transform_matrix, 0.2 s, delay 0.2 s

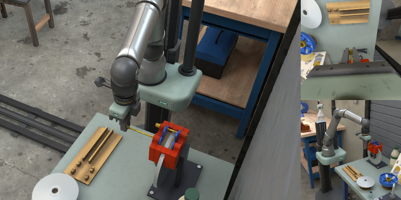R 554 140 235, 0 0 -100, -100 0 0, 11. Camera 1188 472 1096, -64 -26 -72, -41 91 4
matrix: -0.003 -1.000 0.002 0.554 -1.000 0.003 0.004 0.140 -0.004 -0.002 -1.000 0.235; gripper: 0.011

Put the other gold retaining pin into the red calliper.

matrix: -0.003 -1.000 0.002 0.554 -1.000 0.003 0.005 0.151 -0.005 -0.002 -1.000 0.235; gripper: 0.000
